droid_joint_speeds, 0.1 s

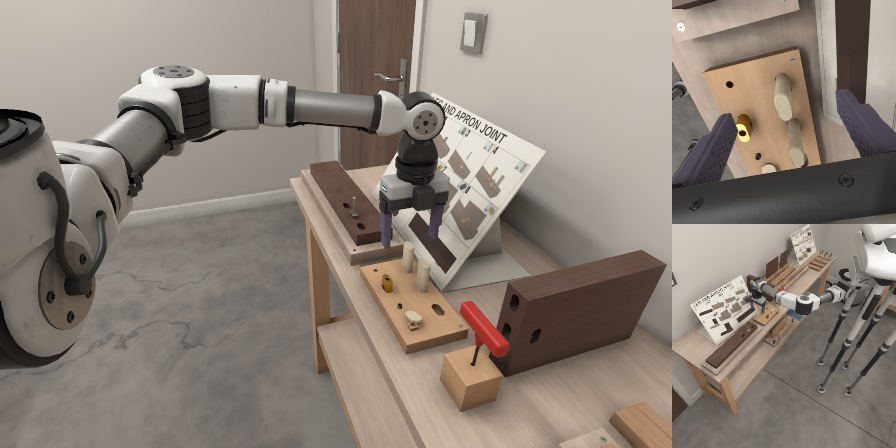R joints -51 96 97 90 84 83 76, 796 58 99, 0 -1 -100, 90 -43 1, 86. Torso joints 649. Base. Camera 274 -323 507, 57 64 -52, 74 -67 -2

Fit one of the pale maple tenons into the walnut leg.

[0.02, -0.09, 0.12, 0.01, 0.13, -0.11, -0.05, 0.52, 0.000, 0.000, 0.000, 0.00]
